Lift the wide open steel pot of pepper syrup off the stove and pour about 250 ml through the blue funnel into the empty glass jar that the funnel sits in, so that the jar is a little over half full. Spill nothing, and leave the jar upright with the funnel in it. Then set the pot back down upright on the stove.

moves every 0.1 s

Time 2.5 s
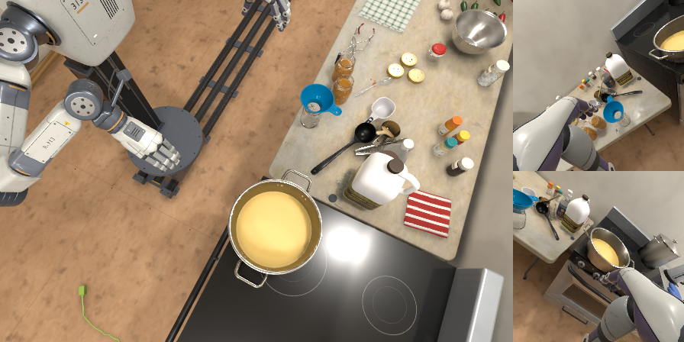C571 R430682329500600500590500456096t515488623i521606624m504606625r487607622l472604602e343664297 L502657418500600500410500544096t515512623i521394624m504394625r487393622l472396602e476626511

hold
B500495495
B500482482
B500469469
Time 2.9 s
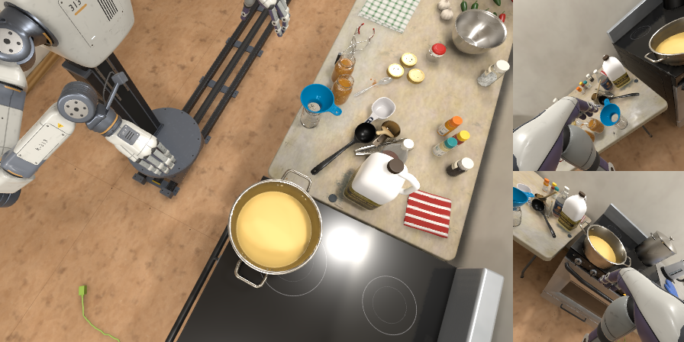C571 R425681324500600499588500453096t515488623i521606624m504606625r487607622l472604602e339664294 L500657411499600499412500547096t515512623i521394624m504394625r487393622l472396602e476626506

B501464464
B501473472
B501488487
hold
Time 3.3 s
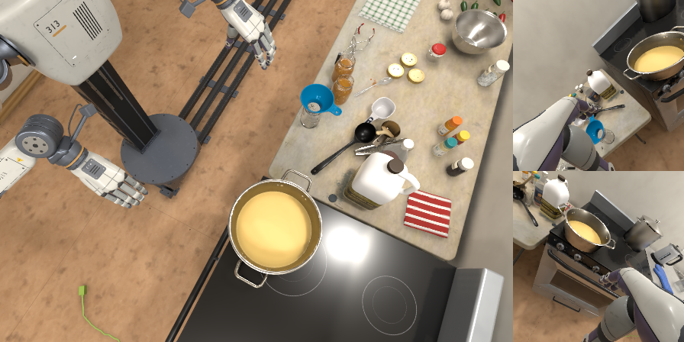C571 R411683306501600501584500447096t515488623i521606624m504606625r487607622l472604602e322664286 L491656387501600501416500554096t515512623i521394624m504394625r487393622l472396602e477626485

hold
hold
hold
hold
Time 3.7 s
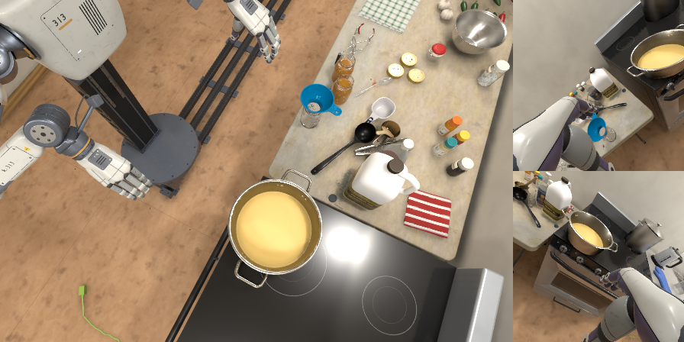C571 R413682310500600500585500447096t515488623i521606624m504606625r487607622l472604602e323664287 L493657391500600500415500553096t515512623i521394624m504394625r487393622l472396602e477626487

hold
hold
hold
hold
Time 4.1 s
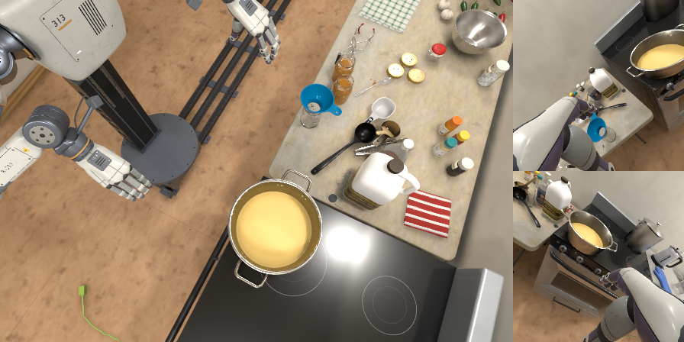C571 R413682310500600500585500447096t515488623i521606624m504606625r487607622l472604602e323664286 L494657392500600500415500553096t515512623i521394624m504394625r487393622l472396602e477626486

R499501498 L499500498
R499506498e500505500 L498505497e500505500
R500513500e500513500 L500513500e500513500
R501520501e499519500 L501521501e500519500
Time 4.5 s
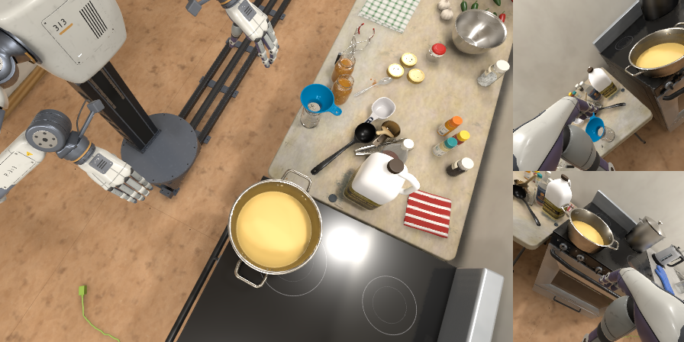C571 R413686309500600500585500447096t515488623i521606624m504606625r487607622l472604602e323666286 L493661391500600500415500553096t515512623i521394624m504394625r487393622l472396602e477629486

R501525501e498521501 L501525501e500522500
R500524500e498521501 L500524500e500522500
R499519499e499519500 L499519499e500519500
R499518500e500519500 L499518500e500519500
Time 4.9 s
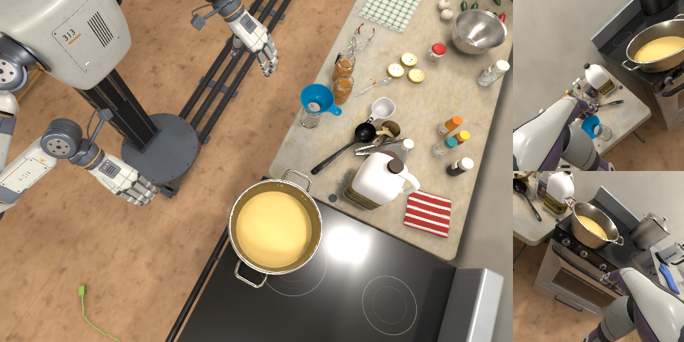C571 R413696309500600500585500447096t515488623i521606624m504606625r487607622l472604602e322675287 L493670391500600500415500553096t515512623i521394624m504394625r487393622l472396602e477638486

R500519500e500519500 L500518500e500519500
R501519500e500519500 L501519501e500519500
R501518500e500518500 L501518500e500518500
R500514500e501517499 L500514500e500516500
